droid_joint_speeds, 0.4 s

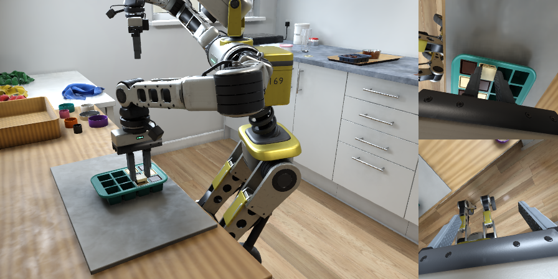R joints 140 48 -108 110 -53 98 -121, 353 -196 297, 0 0 -100, 0 -100 0, 110. L joints 112 73 -118 124 -89 81 -19, 351 299 70, 0 1 -100, 93 36 0, 26. Torso joints 341. Base. Camera 298 1092 480, -14 -91 -38, -99 16 -1

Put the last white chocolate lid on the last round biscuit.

[0.00, 0.00, 0.00, 0.00, 0.00, 0.00, 0.00, 0.00, -0.01, -0.02, 0.01, 0.02, 0.00, -0.01, 0.07, 0.78, 0.000, 0.000, 0.000, 0.000]
